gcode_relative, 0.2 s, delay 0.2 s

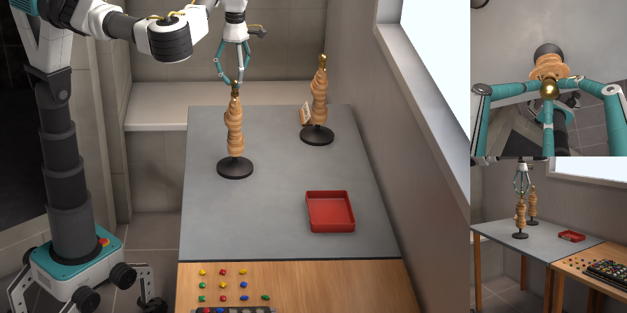R 357 -483 323, 0 0 -100, -100 -1 0, 25, tips 0 -18 199, 17 10 199, -16 9 199. Base. Camera -1046 -1783 1285, 62 57 -54, 68 -73 0

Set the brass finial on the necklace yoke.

G91 G1 X-0.5 Y0.1 Z-0.4 A0.0 B0.0 C0.0 S10.1
